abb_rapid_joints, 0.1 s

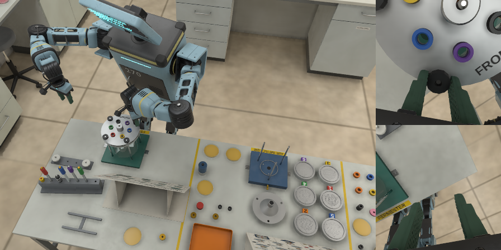R joints 120 61 -95 121 101 -93 60, 388 -276 310, -1 1 -100, -1 -100 -1, 44. L joints 115 24 -105 130 -90 76 -114, 295 66 213, 0 0 -100, -63 -77 0, 28. Torso joints 486. Base. Camera 1058 748 1539, -53 -26 -81, -45 89 0
T_ROB_R: MoveAbsJ [119.7,60.9,-94.6,120.9,101.2,-93.4,60.4], vmax, fine, tool0;
T_ROB_R: g_MoveTo 43.7;
T_ROB_L: MoveAbsJ [115.3,24.2,-105.2,130.2,-89.9,75.7,-114.4], vmax, fine, tool0;
T_ROB_L: g_MoveTo 28.2;
Set_torso [486.3];
Set_base [0.0,0.0,0.0];

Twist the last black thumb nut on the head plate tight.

T_ROB_L: MoveAbsJ [116.0,23.8,-105.5,130.1,-89.3,75.8,-141.4], vmax, fine, tool0;
T_ROB_L: g_MoveTo 19.2;
Set_base [0.1,-0.1,0.0];
